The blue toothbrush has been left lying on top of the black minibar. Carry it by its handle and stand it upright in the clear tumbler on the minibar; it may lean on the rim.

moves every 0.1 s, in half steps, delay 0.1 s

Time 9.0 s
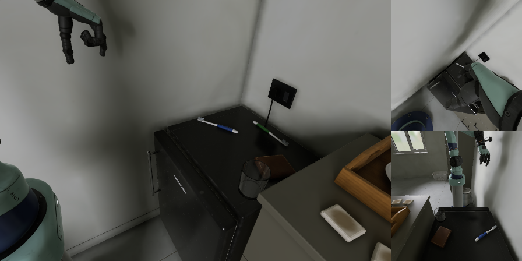C536 R436545387499600497563503577044t515504626i515583618m506544574r490540566l479539560e410456276

R596560543476474485500t500504494i501491494
R598562544476476485500t501510486i501490499
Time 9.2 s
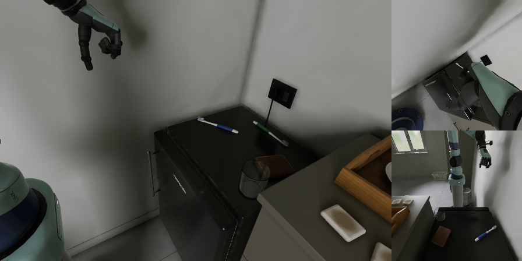C536 R444550391504599489556507582041t515504624i516577608m506544574r490540566l479539560e412454286

R601564543478478486500t500511483i500495500
R599566545479480484500t500510487i500495500
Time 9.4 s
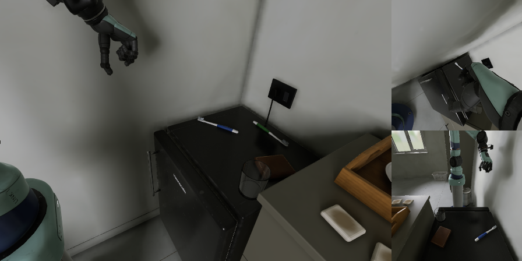C536 R456557396511597480549512586028t516514613i517569608m506543574r490540566l479539560e414452303

R601568546481482485500t500509493i500497500
R598568547482486484500t501510498
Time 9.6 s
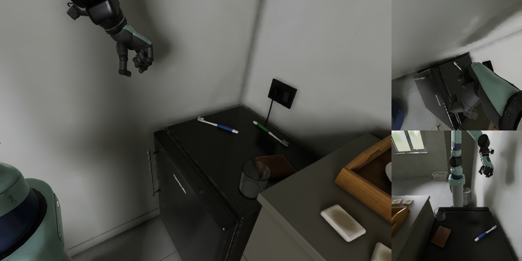C536 R465563400516595474544516588022t516519607i517568608m506543574r490540566l479539560e418453315

R600568548484488485500t500502499i500498499
R597570548486490484500t500505498i501493497m500500498r500501498l500500498
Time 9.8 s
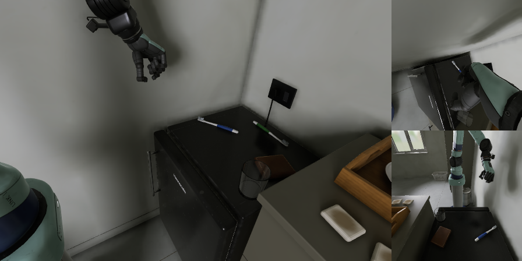C536 R475569404522593470542519589016t516524606i517567608m506543574r490540566l479539560e421456326

R597572548490492486500t501502500i500499500m500500501r500500501l501500500
R597574548493494486500i500501501m500500501r500500501l501500500
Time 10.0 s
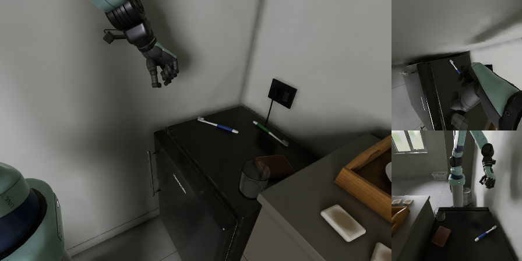C536 R482574407526591467541521589014t516524606i518564606m506543573r490540565l479539559e424458332

R597574548494496487500i500501501l500500501
R595576549496496488500t500501500i500501500
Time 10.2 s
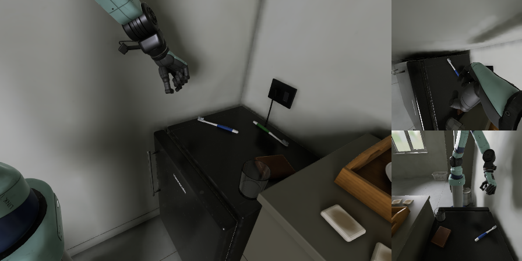C536 R493583412531588465540521589014t517526606i518566608m506543574r490540566l479539560e430465346

R593578548500500488500
R593580548504500491500t500501500
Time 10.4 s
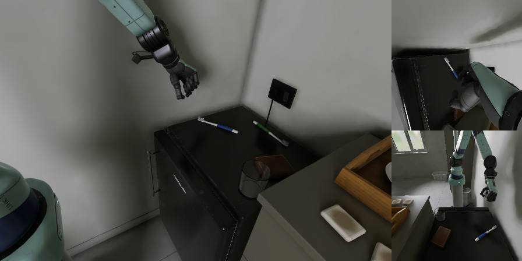C536 R502590417534587464540521589013t517527606i518566607m506543574r490540566l478539560e434471355

R588580547507502493500
R589582546510504495500
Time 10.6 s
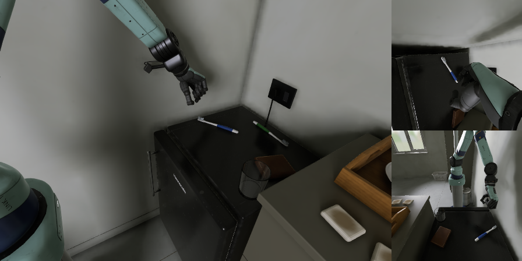C536 R508595420536587465541520589013t517527606i518566607m506543574r490540566l478539560e436475359

R585586545516506498500
R583590544521506501500
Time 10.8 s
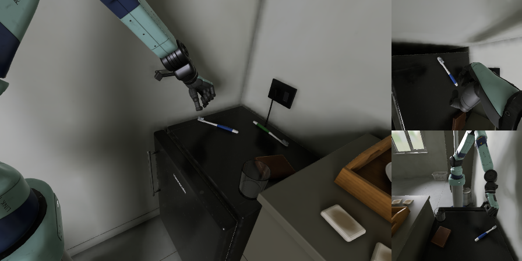C536 R516603424536587467542517589013t517527606i518566607m506543574r490540566l478539560e441482365

R574584540524506504500
R561576535526508505500
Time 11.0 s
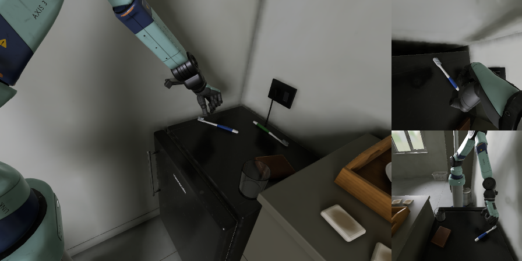C536 R524611428535589471544512589013t517527606i518566607m506543574r490540566l478539560e447490370

R548560526525506506500
R533546519520506506500
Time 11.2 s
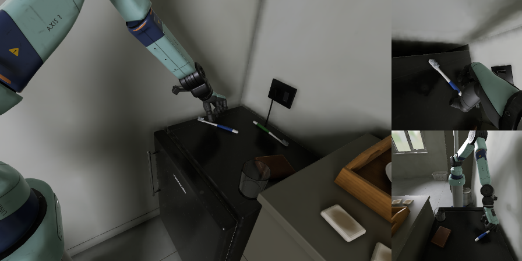C536 R530620432532592479546505589013t517527606i518566607m506543574r490540566l478539560e454500374

R521528511514502504500
R507514507
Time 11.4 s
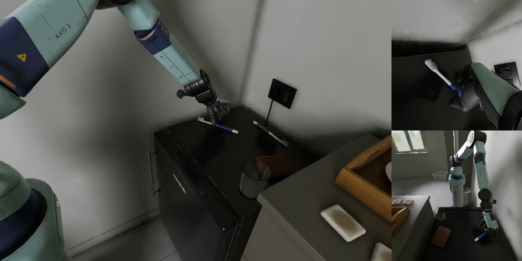C536 R532622433531593482547502588013t517527606i518566607m506543574r490540566l478539560e456502374

hold
hold
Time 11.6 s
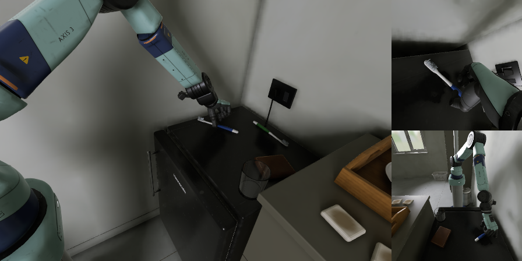C536 R533623434530594484547500588013t517527606i518566607m506543574r490540566l478539560e458504374

hold
R500500500
R502504501
R502510501
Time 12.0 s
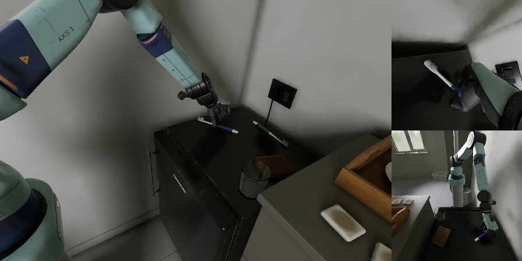C536 R533624434530594484547500589013t517527606i518566607m506543574r490540566l478539560e458504374

R503512502
R502514501
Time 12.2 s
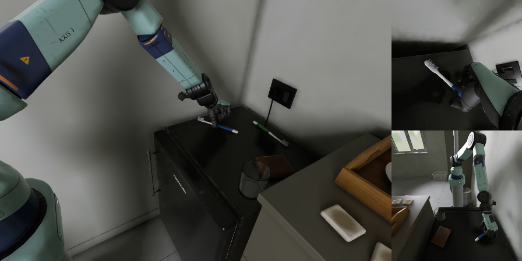C536 R533624434530594484547500588013t517527606i518566607m506543574r490540566l478539560e458504374

R502514501
R500514500
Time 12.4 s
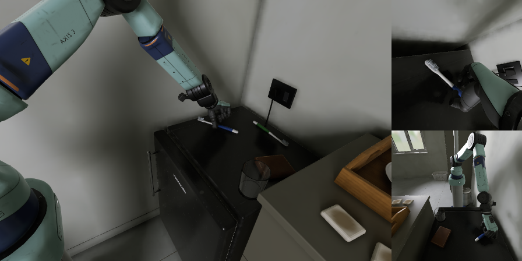C536 R533626434530594484547500589013t517527606i518566607m506543574r490540566l478539560e458506375

R500514500
R500514500
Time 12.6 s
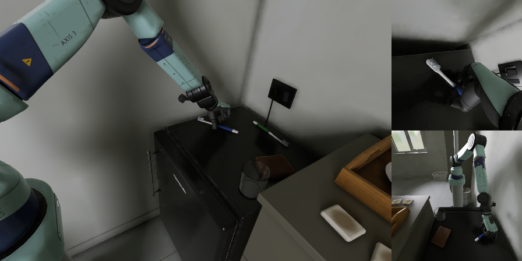C536 R533627434530594484547500588013t517527606i518566607m506543574r490540566l478539560e458507375

R500514500
R497514501
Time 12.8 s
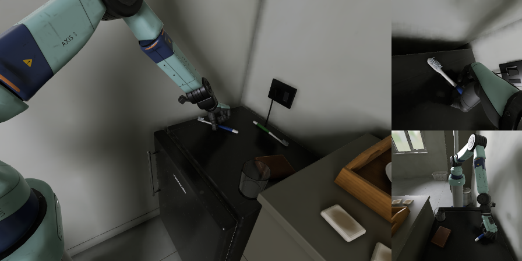C536 R533628434530594484547500588012t517527606i518566607m506543574r490540566l478539560e458507376

R498500499i499501501
R498498499i499502502
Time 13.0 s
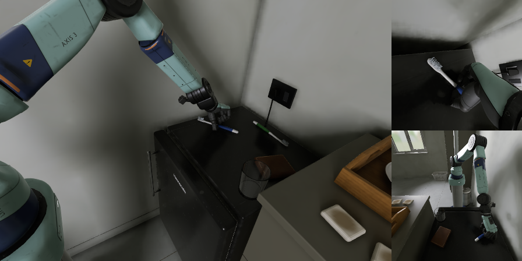C536 R533628434530594484547500588012t517527606i518566606m506543574r490540566l478539560e458508376

hold
hold
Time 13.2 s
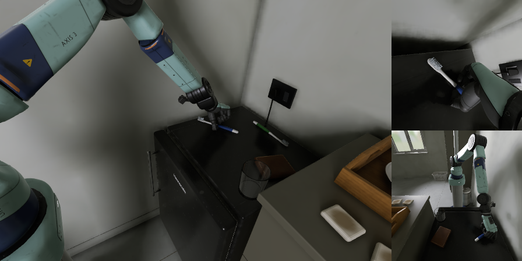C536 R533628434530594484547500588013t517527606i517566608m506543574r490540566l478539560e458507376

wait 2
R500502500
Rt500505500i500496501
R499502502500502500500
Ri500495500
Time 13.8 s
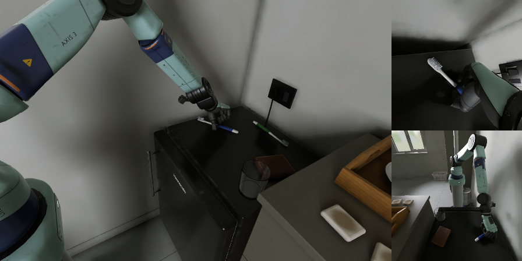C536 R533628434530594484547500588010t517529606i517565608m506543574r490540566l478539560e458507376

Ri501495500
Rt500501500i500495500
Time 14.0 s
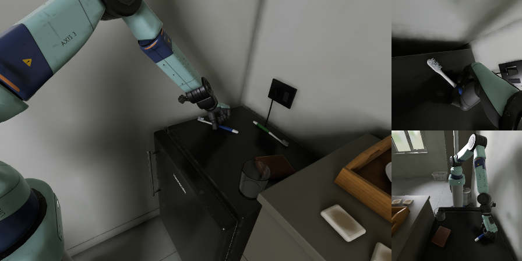C536 R533628434530594484547500588006t517532606i518563608m506543574r490540566l478539560e457507376

Rt500501500i500495500
Rt500502500i500495500
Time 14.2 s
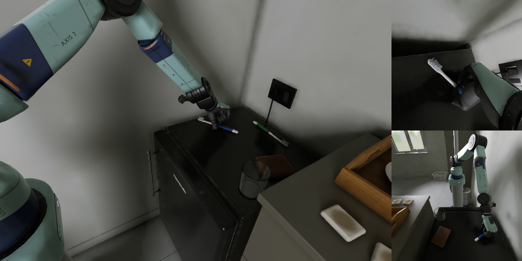C536 R533628434530594484547500588005t517532606i518560608m506543574r490540566l478539560e457508376

Rt500503500i500495500
Rt500504500i500495500
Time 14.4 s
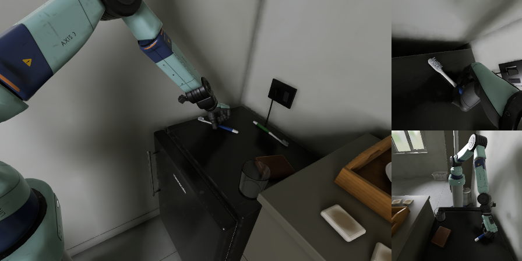C536 R533628434530594484547500588003t517533606i518558608m506543574r490540566l478539560e457508376

Rt500501499i500499499
Rt501503498i501497498m500500497r500500497l501500498
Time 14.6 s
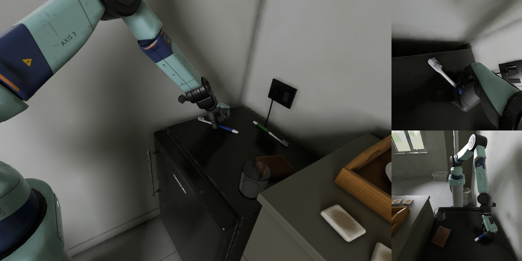C536 R533627434530594484547500588002t517534607i518557608m506543574r490540566l478539560e457507376

Rt501503497i501496497
Rt501504498i501495498m500500497r500500497l501500497
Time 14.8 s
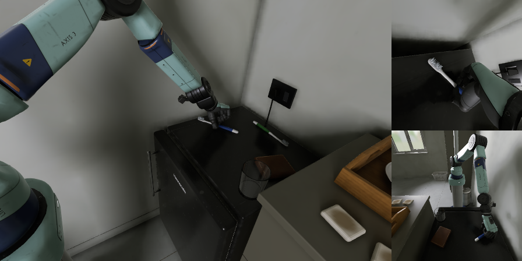C536 R533628434530594484547500588002t517534606i519557608m506543573r490540565l479539559e457507376

Rm500500497r500500497l501500497
Rm500500497r500500497
Rm500500497r500500497l501500498
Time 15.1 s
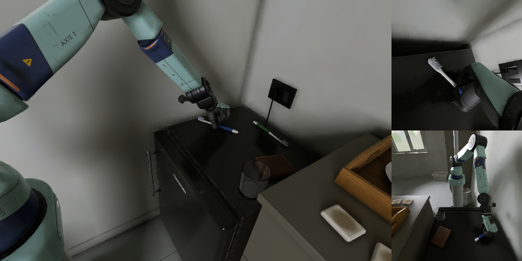C536 R533628434530594484547500588002t517534606i519557608m506543571r490540563l479539557e457507376

Rm500500497r500500497l500500498
hold
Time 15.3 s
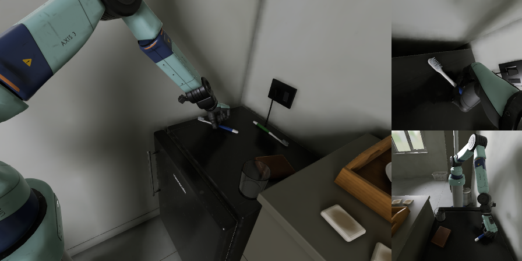C536 R533628434530594484547500588002t517534606i519557608m506543568r490540560l479539555e457507376

R501502498m500500497r500501498l500501498
R500496496503500499500
R502488494507504500500
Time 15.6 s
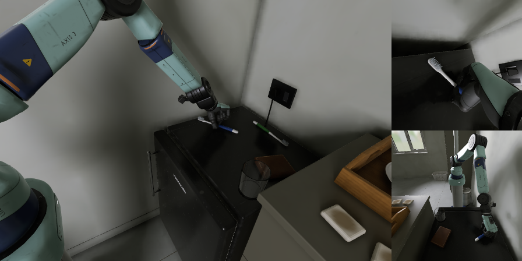C536 R533628434530594484547500588002t518534606i519557608m506543565r490540558l479540553e457507376

R503474492513508501500m500501498r500501499l500501499
R503464488521512501500t500502499i500497499m500501500r500502499
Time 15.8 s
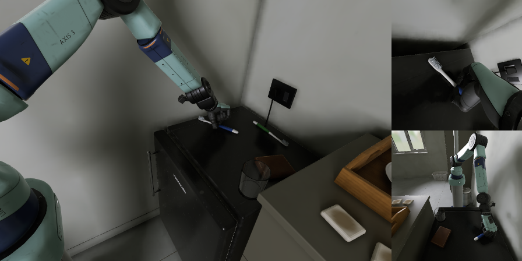C536 R533626434530594486548497587002t518534606i519557608m506543565r490541558l479540553e457507376

R506454480529516502500m500501501r500501501l500500501
R506452473534520503500m500500503
